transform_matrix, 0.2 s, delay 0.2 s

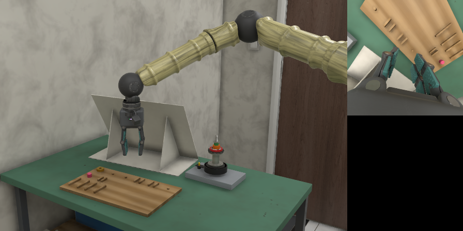R 803 -463 123, -1 1 -100, 100 5 -1, 42. Base. Camera 603 861 614, 4 -96 -27, -100 -4 0
matrix: -0.046 0.999 -0.007 0.803 0.999 0.046 0.011 -0.463 0.011 -0.007 -1.000 0.123; gripper: 0.042
base: 0.000 0.000 0.000

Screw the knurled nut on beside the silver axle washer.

matrix: -0.100 0.995 0.005 0.902 0.995 0.100 0.004 -0.507 0.003 0.006 -1.000 0.088
base: 0.000 0.000 -0.001
